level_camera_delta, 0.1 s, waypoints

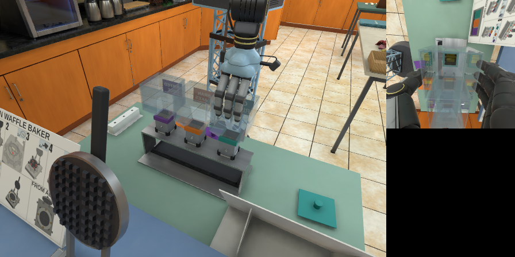R 143 372 627, 0 100 0, -47 0 -88, 115, tips 0 -71 177, 30 67 178, 0 67 178, -30 67 178. Camera 732, 1 61 79, 100 -2 0

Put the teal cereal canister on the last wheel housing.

R500504500500500501485t500521501i500488501m500488501r500488501
